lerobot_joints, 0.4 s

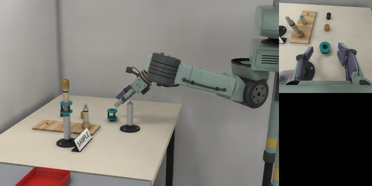R joints -43 107 89 129 122 83 -97, 741 -129 92, 71 6 -70, 8 -100 0, 74. Torso joints 615. Base. Camera 310 1405 584, 21 -94 -28, -97 -22 1
{"j1.pos": -43.0, "j2.pos": 106.9, "j3.pos": 89.2, "j4.pos": 129.3, "j5.pos": 122.4, "j6.pos": 82.7, "j7.pos": -97.4, "grip.pos": 62, "t1.pos": 614.7, "forward.pos": 0.0, "left.pos": 0.0, "turn_left.pos": 0.0}

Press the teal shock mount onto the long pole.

{"j1.pos": -42.0, "j2.pos": 106.7, "j3.pos": 90.7, "j4.pos": 128.8, "j5.pos": 123.8, "j6.pos": 83.4, "j7.pos": -98.6, "grip.pos": 62, "t1.pos": 614.6, "forward.pos": -0.2, "left.pos": 0.2, "turn_left.pos": 0.0}
